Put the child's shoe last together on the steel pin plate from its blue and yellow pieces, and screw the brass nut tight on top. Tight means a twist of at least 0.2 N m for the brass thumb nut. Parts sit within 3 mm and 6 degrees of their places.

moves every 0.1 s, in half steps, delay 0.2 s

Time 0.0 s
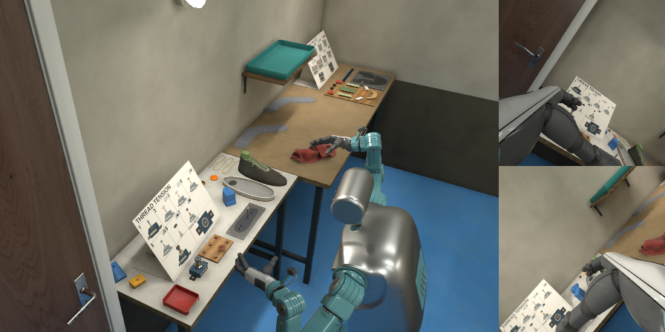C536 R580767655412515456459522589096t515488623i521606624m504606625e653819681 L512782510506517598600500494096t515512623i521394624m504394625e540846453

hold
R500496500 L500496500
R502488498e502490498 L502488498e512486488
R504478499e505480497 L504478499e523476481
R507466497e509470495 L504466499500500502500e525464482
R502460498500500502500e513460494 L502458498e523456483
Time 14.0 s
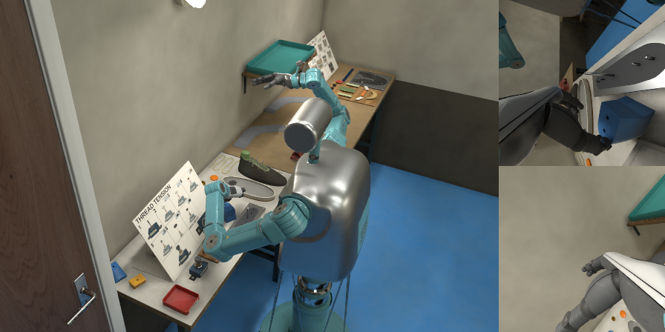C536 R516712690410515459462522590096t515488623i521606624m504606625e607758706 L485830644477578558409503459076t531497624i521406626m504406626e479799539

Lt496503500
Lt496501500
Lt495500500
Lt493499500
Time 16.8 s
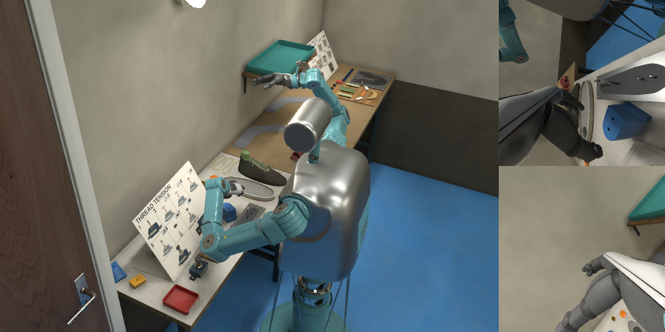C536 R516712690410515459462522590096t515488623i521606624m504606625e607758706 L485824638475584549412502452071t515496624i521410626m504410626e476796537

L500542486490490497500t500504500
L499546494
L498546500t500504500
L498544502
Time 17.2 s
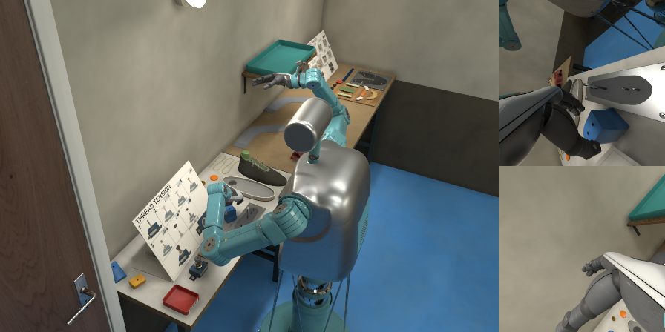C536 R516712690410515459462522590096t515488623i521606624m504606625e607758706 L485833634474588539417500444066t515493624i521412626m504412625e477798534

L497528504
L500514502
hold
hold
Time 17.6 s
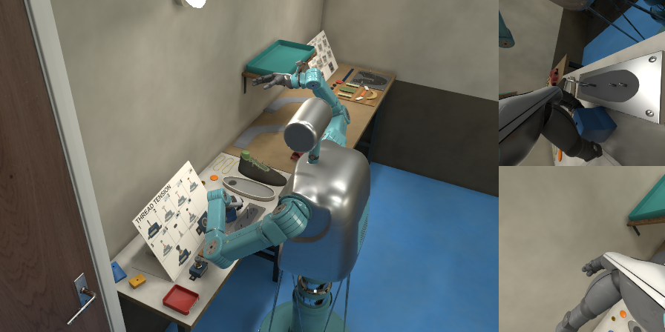C536 R516712690410515459462522590096t515488623i521606624m504606625e607758706 L484840634474588539417500444069t515495624i521411626m504412626e480801534

hold
R488522498500498500500t500502501i500498501m500499500 L498502502t500495500i500505500m500506500
R474544496500496498500t500508502i500495501m500497500 L496504501t500489500i500510500m500511500
R462562496503492494500t500503501i500499501m500499500 Lt500488500i500511500m500512500
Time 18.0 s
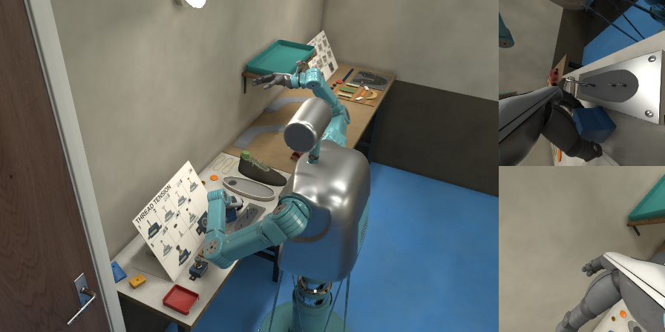C536 R515713690410515458462522590096t515488623i521605624m504606625e606760706 L484840634474588539417500444067t515494624i521412626m504413626e480801534

R458570496507488493500t500498500 Lt500489500i500511500m500512500
R456570495510482489500 Lt500490500i500512500m500513500
R456570497510478487500i500501500 Lt500502500m500508500
R456568497512476488500i500501500 Lt501492499i500505499m500501499
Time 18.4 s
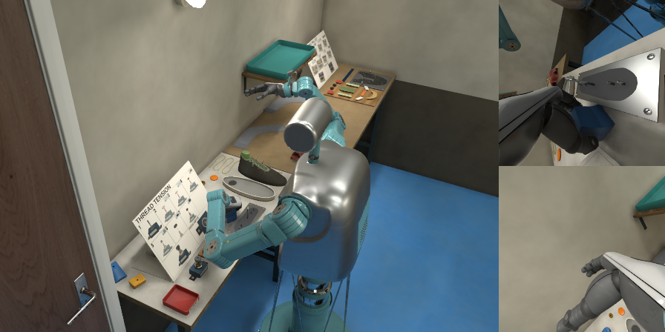C536 R506728689416522451455520587096t515490624i521604625m504605625e602769706 L484841634474588539417500444043t515483625i521425626m504427626e480801534

R458568496512474488500 Lt501479495i500508497m500502497
R458566496512474488500 Lt502470493i499512496m500504497
R458566498514476488500 L500498500t502474494
R458566498514476490500 L500480502t502474494i499519496m500511498
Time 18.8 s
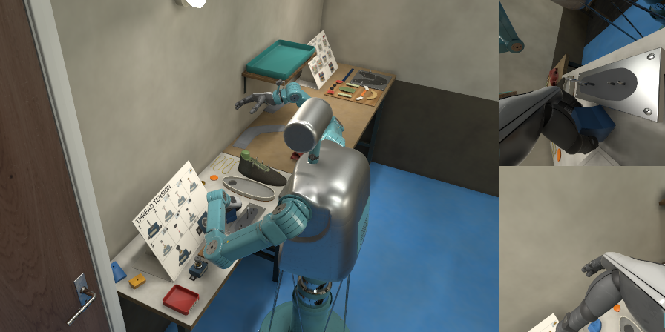C536 R498743687429534438441518578096t515489623i521605625m504605625e600773705 L484841634474588539417500444041t515482624i521425625m504426625e480801534

R456566495514476490500 L500460502
R456566495516476490500 L501442506500510500500
R456566493517476493500 L502434514500520500500
R458568496515476492500 L504444527500528500500
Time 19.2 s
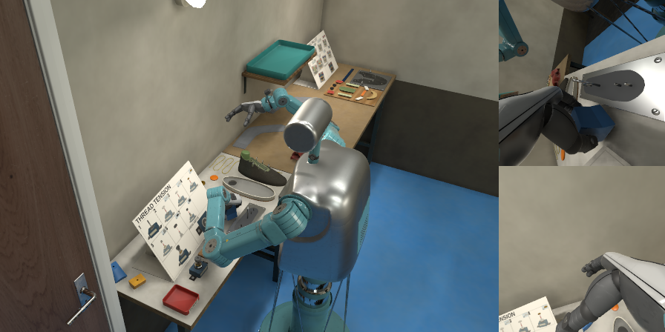C536 R489758686444546431428514568096t515489623i521605625m504605625e593776705 L484834635475588539415500447040t515482624i521426625m504428626e478798535

R458568496515476492500 L506462537500534500500
R456568493517476494500 L509478546500536500500
R456566493517476494500 L511490548500536500500
R458566494517476494500 L517498549500536500500
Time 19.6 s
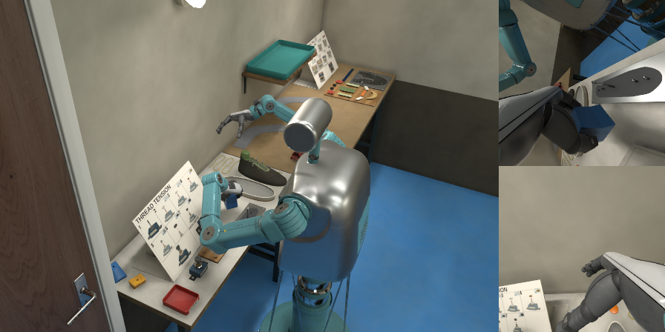C536 R480773685460557428417511555096t515489623i521605625m504605625e583781703 L486825642485588544405500468040t515482624i521426625m504428626e476791547

R458566494519476497500 L525498546500536500500e519462576
R456568493518476499500 L535498536500536500500e516458565
R456568493518476499500 L543498525500536502500e516462555
R456568493518476499500 L547500511500536502500e516470543
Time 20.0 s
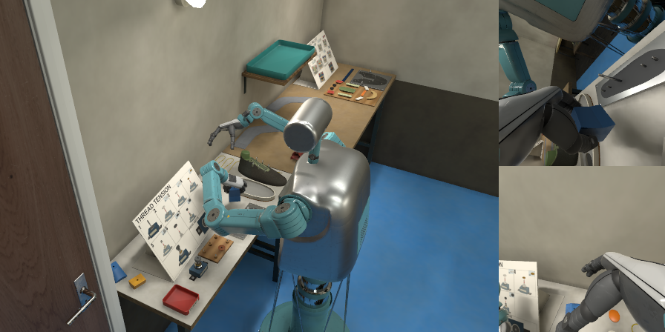C536 R472786683473566430409508542096t515489623i521605625m504605625e574784701 L490824651497588547400500492040t515482624i521426625m504428626e479786560

R458566494518476499500 L549500497500536500500e512476530
R459566492518478501500 L547498485500536500500e506482517
R459568492518478503500 L544500474500536500500e500484510
R457572489518478503500 L542504466500536500500e494484501
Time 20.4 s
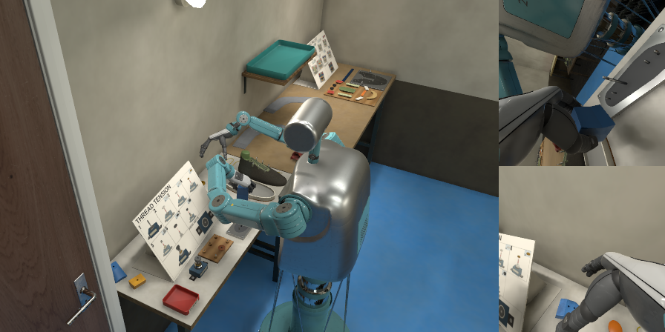C536 R463803682488576436403504523096t515489623i521605625m504605625e560787695 L502824652510589545402500522040t515482624i521426625m504428626e482778570

R459572488516480502500 L538510461500534500500e488486496
R466574485510488502500 L525526457500524500500e486504484
R472570484506494501500 L510538459500512500500e488520474
R484560483 L503532470e491518478
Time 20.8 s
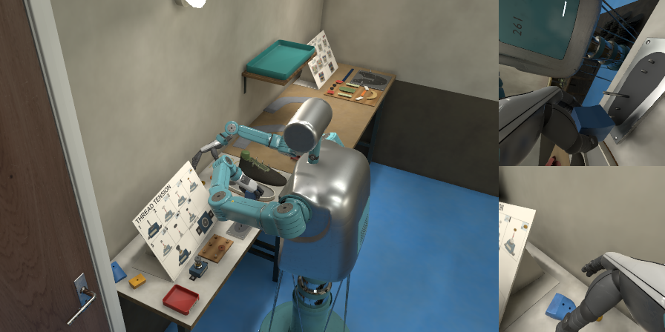C536 R455817680495582442400501510096t515489623i521605625m504605625e552788690 L510826645520588542410499543040t515482624i521426625m504428626e481776570

R493544483 L500516486
R498526490502500500500 L499508496
R499512496 L498504498
hold
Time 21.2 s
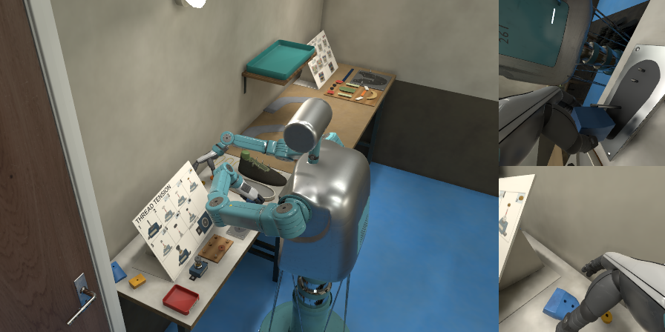C536 R452829676496583444400500508096t515489623i521605625m504605625e548792685 L511832640521588542411500546040t515482624i521426625m504428626e479779565

hold
hold
L498502500500502498500
L496506497
L497508495500502498500
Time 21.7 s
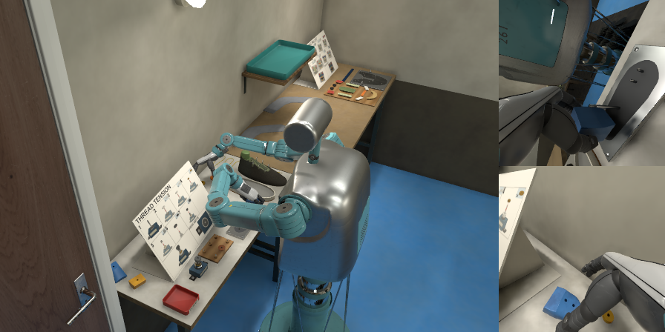C536 R452829676496583444400500508096t515489623i521605625m504605625e548792685 L510832640521588542411500546040t515482624i521426625m504428626e479780565

L499508496
L500508498
L500510500
L500510500
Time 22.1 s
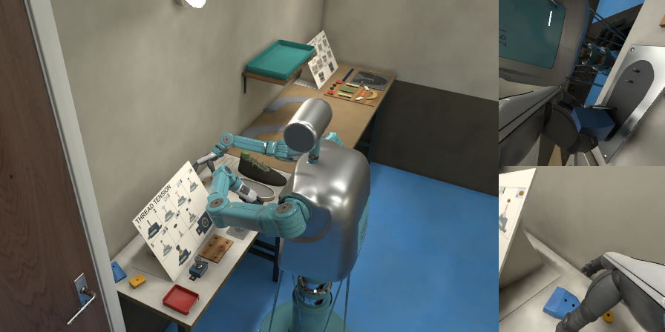C536 R452829676496583444400500508096t515489623i521605625m504605625e548792685 L510834639523588542412501547040t515482624i521426625m504428626e480780565

L500510500
L500510500
L500510500
L500508500
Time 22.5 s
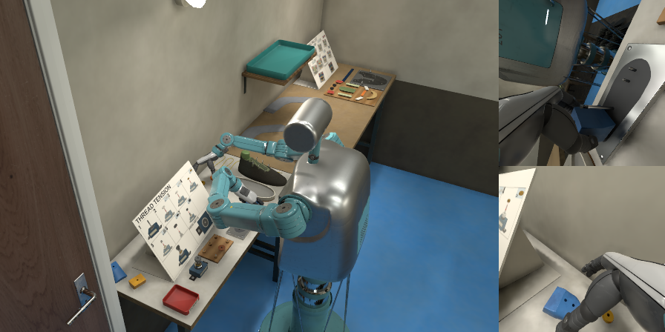C536 R452829676496583444400500508096t515489623i521605625m504605625e548792685 L510836639523588542412501547040t515482624i521426625m504428626e480782565

L500508500
L500508500
hold
L500500500
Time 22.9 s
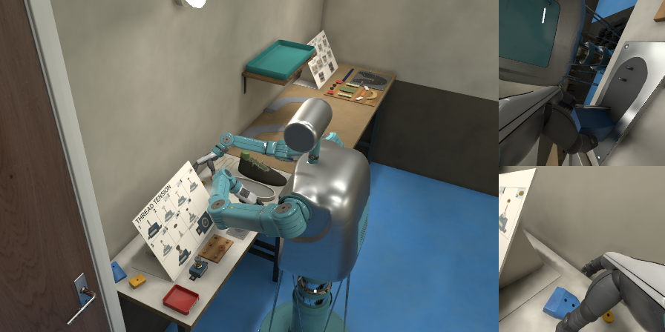C536 R452829676496583444400500508096t515489623i521605625m504605625e548792685 L510838639523588542412501547040t515482624i521426625m504428626e481782565

hold
hold
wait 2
R499510492504500501500t500504501i500499500m500499500 L500498500t502476494i500516496m500509497
R498520484506500499500t500509501i500494501m500493500 Lt501489499i500507499m500504499
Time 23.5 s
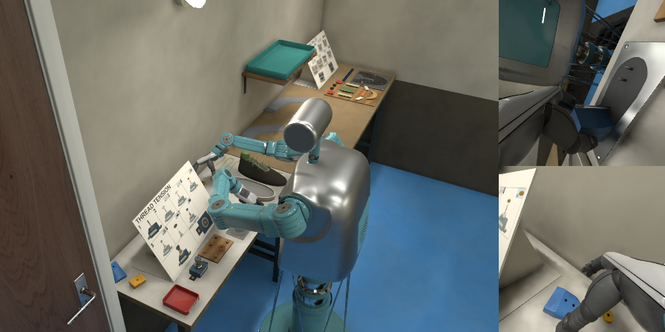C536 R452829676496583444400500508096t515489623i521605625m504605625e548792685 L510838639523588542412501547040t515482624i521426625m504428626e481782565

R497524479508498499500i500488501m500488500 Lt500501500i500499500m500499500
R495524479512498500500t500506500i500489500m500488500
R497526479512498500500t500505500i500496500m500495500 Lt500501500i500498500m500498500
R497526479512498500500t500502500i500502500 L500498500t500501500i500498500m500498500
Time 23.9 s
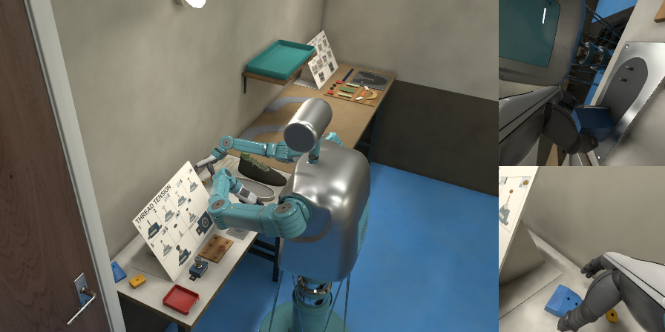C536 R452833673497586449400500507083t515497624i521595626m504596625e548794683 L510838639523588542412501547043t515484625i521425626m504427626e481782565

R499528482510500500500t500509501i500496500m500497500 L497486495t500503500i500496500m500496500
R498528484506500499500t500502500i500498500m500498500 L493470491t500508500i500491500m500490500
R498528484t500507500i500498500m500498500 L490452484t500512500i500487500m500486500
R498526486t500498500 L489440480t500515500i500484500m500483500
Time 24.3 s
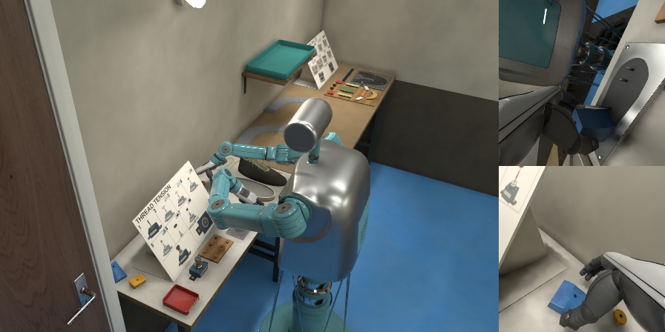C536 R451839669497590456400500507073t515504625i521591626m504591625e548796681 L509836639523588542412501547049t515487625i521422626m504423626e479781564

R499518492 L489442480t500514500i500485500m500484500
R501510496 L492452485m500490499e480476485
L495472493e489482492
L498492498
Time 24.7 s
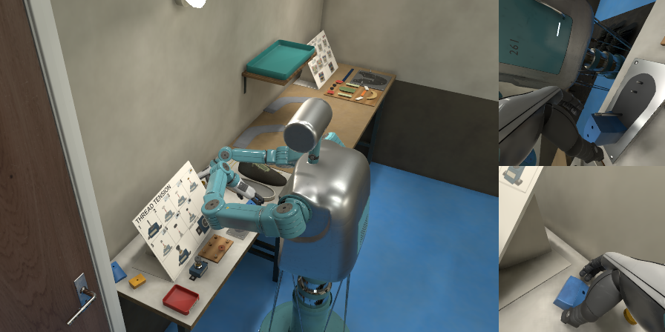C536 R451844667498590456400500506073t515503625i521591626m504591625e548798680 L507824635522588542412500547086t515504625i521402626m504403626e474776559

Li500501500
hold
Rt500501500i500499500m500497500 L498500498500498500500t500498500i500501500m501502500
R498502498t500507500i500493500m500492500 L495500491498492500500t500497500
R498504498t500510500i500490500m500488500 L489500482496482501500t500489502i500506501m500504500
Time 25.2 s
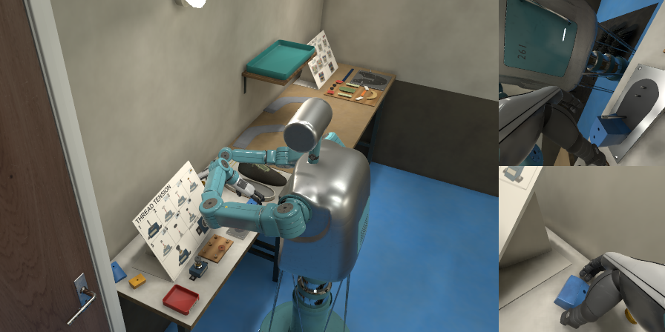C536 R451844666498590456400500506073t515503625i521591626m504591625e548798679 L507822634523588542412501547090t515506625i521401626m504401625e474775559

Rt500510500i500490500m500488500 L480500469491468503500t500499500i501500500m500501500
Rt500510500i500489500m500488500 L472498457488456502500t500491501i500506501m500504500
Rt500498500i500488500m500501500 L467496449484446502500t500504499i500498499m500499500e468488420
Rt500503499i500499499m500498499 L466494446482440501500t500499500i500502500m500501500e470480417
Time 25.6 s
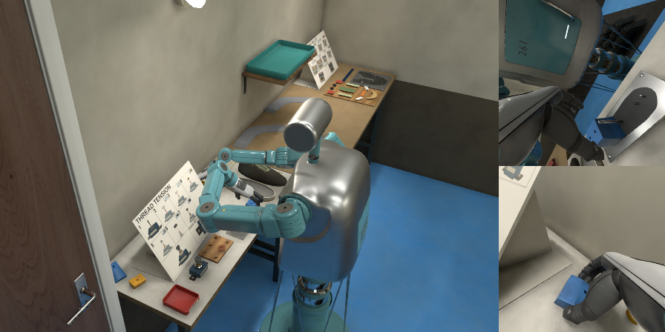C536 R451845666497590456400500506055t515511625i521582626m504580626e547798679 L504822630516590541406501534080t515499626i521404626m504404625e471776552

Rt500515498i500495498m500496498 L466492446480438497500t500506499i500497499m500498500e476480419
R500496500t501528496i499490498m500492498 L465494448479438495500
R500472500t502527496i499486498m500491498 L465492450479438495500
R500444500500496500500t502528495i499483497m500488498 L465492450479438493500
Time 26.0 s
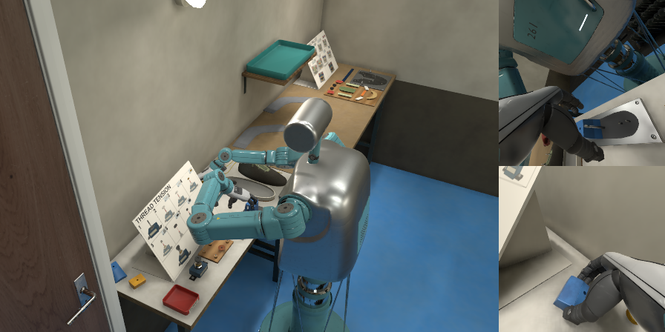C536 R451845666498590456400500506052t515511624i521578625m504578625e548798679 L496821617498595530401502485082t515501625i521404626m504404625e464772531

R500420500500482500500i500482497 L467492450479438491500
R500412500500468500500 L465494452479438489500
R504422499500458500500m501488497 L465494452480438487500e501472439
R513440496500456500500 L465492452480438487500
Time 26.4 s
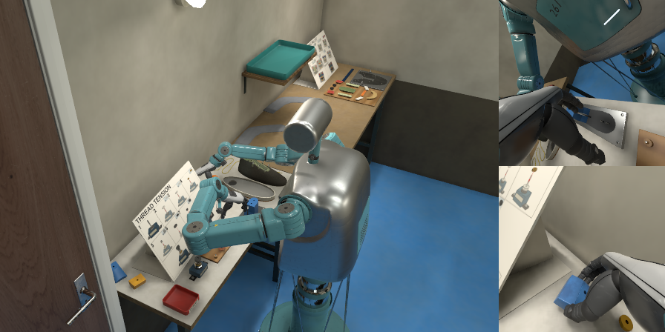C536 R451832666501590456400500498050t515512624i521577625m504578626e545792682 L488819606493599513418502442085t515503625i521403625m504403625e463767516

R521452495500456500500 L465492452482438487500
R528460492500454500500 L465494452484438487500
R534470489500454500500 L463494452486438486500
R540480488500456498500 L461494452486436486500
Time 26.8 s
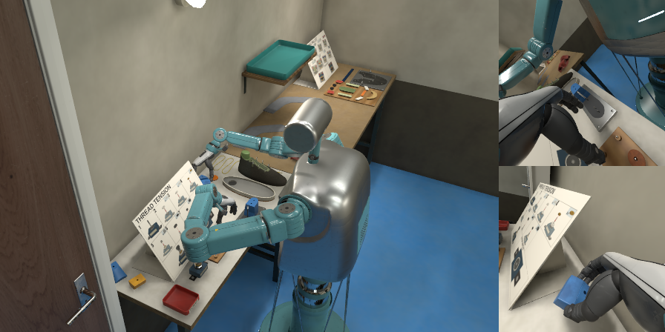C536 R455819665515590459406500466050t515512625i521577625m504578626e538784683 L481817595500600497453498412085t515503625i521403625m504403625e465762503

R544490489500456498500 L461494450488436486500
R547496487498454500500 L461496450490436486500
R545498483498454500500 L461496450492436487500e525484445
R544498478500456498500 L461498448494436487500e528484446
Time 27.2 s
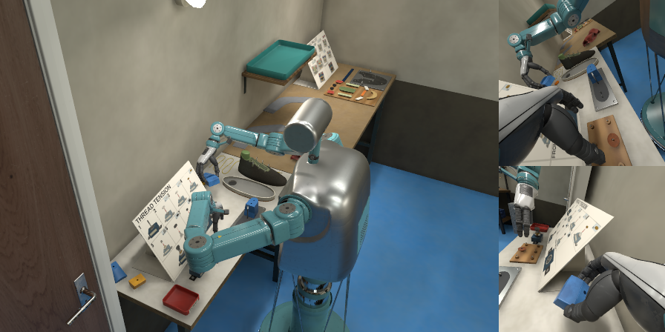C536 R463816664526590465420500440050t515512625i521577625m504578626e537781682 L474816585512599491493492401085t515503625i521403625m504403625e468760494

R544500474502456498500 L461498448498436488500
R543500472500454500500 L460500445500434490500
R541502470500454498500 L460500445499434492500
R539500468500456498500e492496497 L460500445501434492500
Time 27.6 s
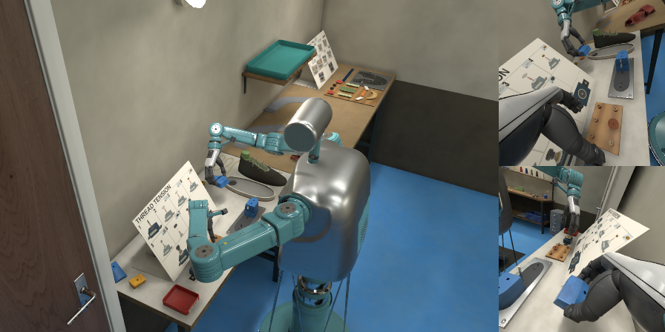C536 R474816659537590478448500414050t515512625i521577625m504578626e535781680 L465816573526597498544487411085t515503625i521403625m504403625e476758479

R536498463500456500500e494490501 L462500444505434495500
R536498461500456500500e491484503 L460500441507434497500
R535500459500456498500e488482498 L460500441508436499500
R531500458498456498500e485482494 L460500441510436502500
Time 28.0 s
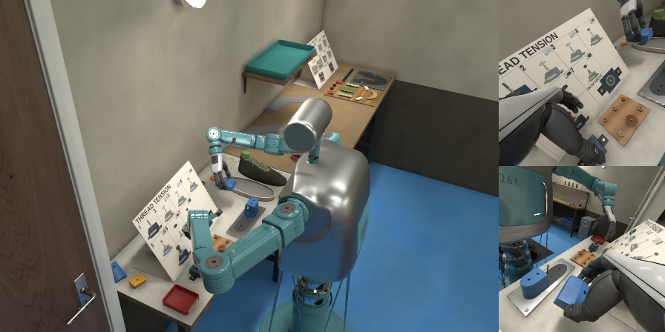C536 R482816653542590490476500403050t515512625i521577625m504578626e534780680 L458816563528595512577485438085t515503625i521403625m504403625e483757471

R529500456498456500500e481480491 L460500443512438504500
R527498454500456500500e480478487 L460502445511440506500
R524498451500456500500e475474480 L459504449511444508500
R520500450500456500500e469472475 L459506453513448508500
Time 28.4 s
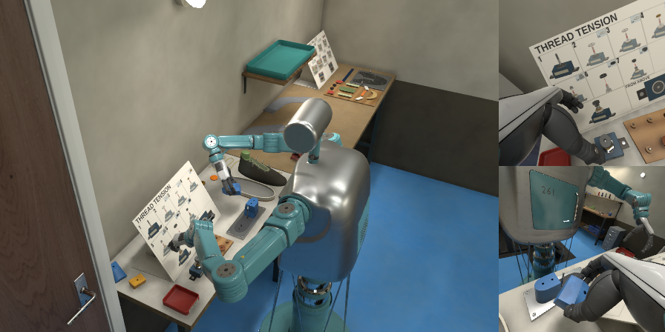C536 R490816643543590506513500401050t515512625i521577625m504578626e530775678 L447816549515593532598490484085t515503625i521403625m504403625e493755462

R518500450500456500500e468472471 L458506457513454510500
R516500448500456498500e465470462 L459508461513456510500
R512500447498456498500e464472454 L459510465513460510500
R508502447498456500500e468484447 L458510467513464510500
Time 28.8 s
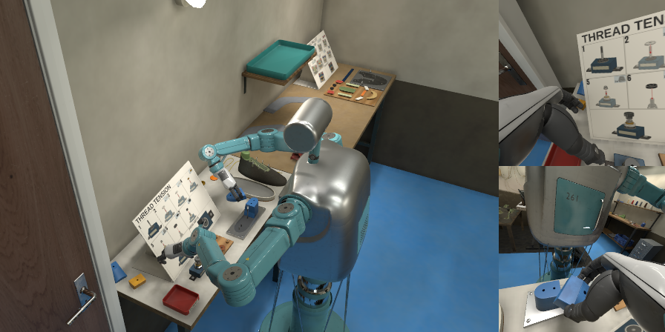C536 R494816635539590519541501409050t515512625i521577625m504578626e526771674 L439816541497591542598495517085t515503625i521403625m504403625e496755460

R508506449500456500500 L458512471513466510500
R509516451500456500500 L456514473513466510500
R510538459500456500500 L455520477513468510500
R513556470500458500500 L453522479513472510500
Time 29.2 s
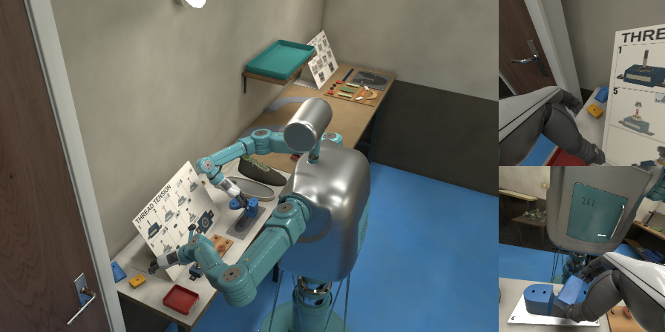C536 R496817623531590532572500431050t515512625i521577625m504578626e518768660 L428819533476585547589499546085t515503625i521403625m504403625e495757461

R514574488500468500500 L448528482514474512500
R512580504500482500500 L448534486514476512500
R507558509 L454540497511482508500
R503526505500498502500 L463540504507488505500
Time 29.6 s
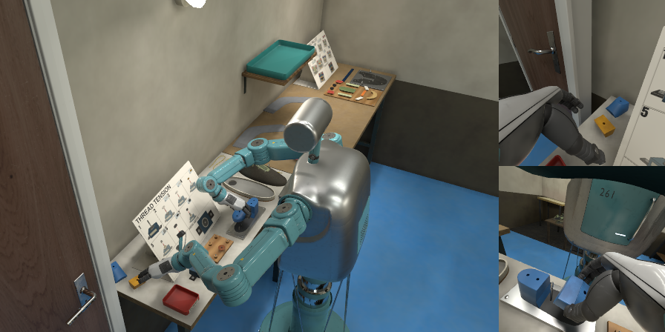C536 R499830618521590539588500452050t515512625i521577625m504578626e517775652 L416824528459577549577500563085t515503625i521403625m504403625e490761465

R502508502 L475530506504494503500
R500504502 L487520506
L495510505500498500500
R500500500
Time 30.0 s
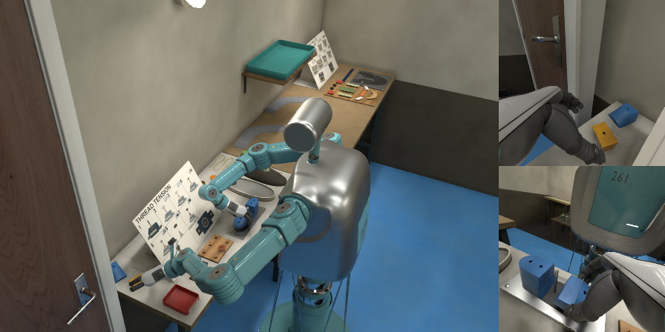C536 R499836619520590539589500454050t515512625i521577625m504578626e518777652 L409831529453573549572500569085t515503625i521403625m504403625e486765470

L500500500
hold
hold
R504502501498500502500
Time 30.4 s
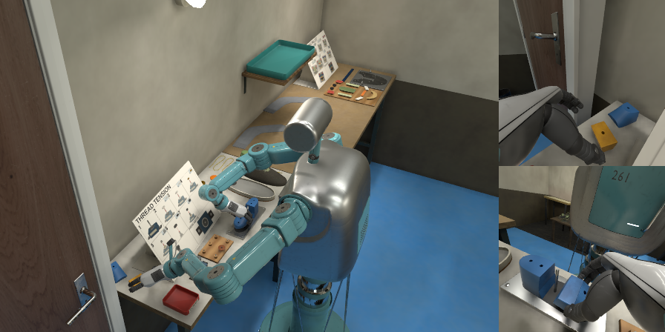C536 R499836619520590539589500454050t515512625i521577625m504578626e518777652 L409832529453573549572500570085t515503625i521403625m504403625e486765470

R508504499495500503500
R506506499
R502508500
R500510500
R500510500
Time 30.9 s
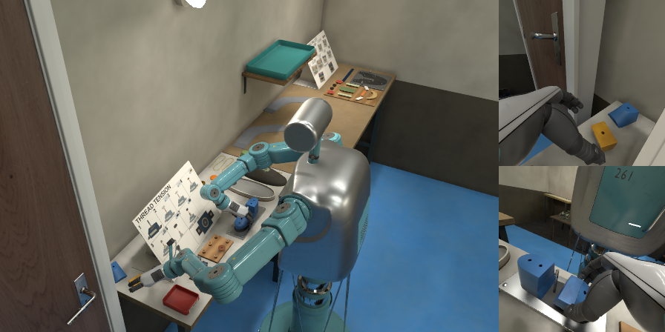C536 R500837619519591537589501454050t515512625i521577625m504578626e518778654 L409832529453573549572500570085t515503625i521403625m504403625e486765470

R500510500
R500510500
R500510500
R500510500
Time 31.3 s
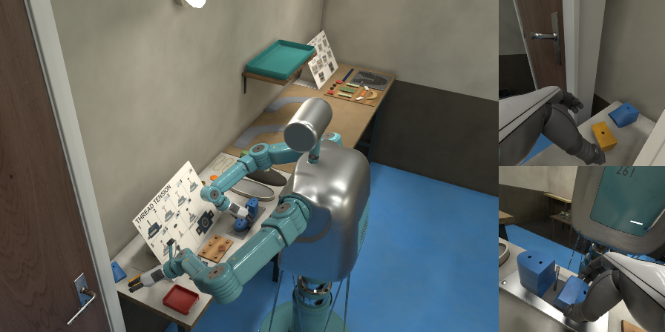C536 R500839619519591537589501454050t515512625i521577625m504577626e519779653 L409832529453573549572500570085t515503625i521403625m504403625e486765470

R500510500
R500508500
R500506500
hold
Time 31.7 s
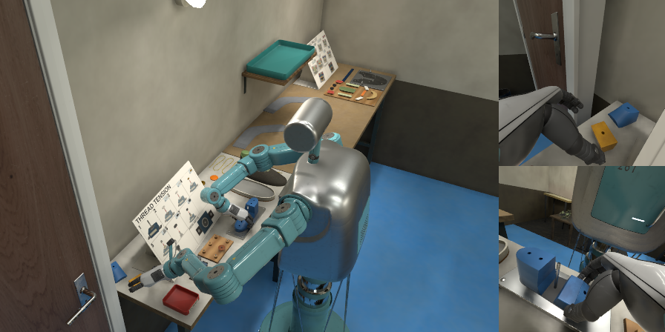C536 R500842619519591537589500454050t516512625i521577625m504577626e519780652 L409832529453573549572500570085t515503625i521403625m504403625e486765470

hold
R500504500t500514499i499491499m500494499 L495510505t500496500i500505500m500505500
R500502500t499500500i500499500m500499500 L488520512500502500500t500492500e485506516
Rt500499500i500501500m500501500 L486524514t500497500i500504500m500505500
Rt500499500i500502500m500502500 L486522514t500498500i500505500m500505500
